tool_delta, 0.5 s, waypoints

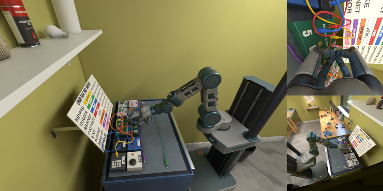R -96 629 661, -89 44 5, -27 -63 73, 6, tips 0 -13 155, 13 0 156, 0 12 156, -12 0 156. Base. Camera 1676, -1 55 83, 100 1 0

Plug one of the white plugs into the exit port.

R499499501500500500494t500525483i463500470m500464470r536500470 B500500500
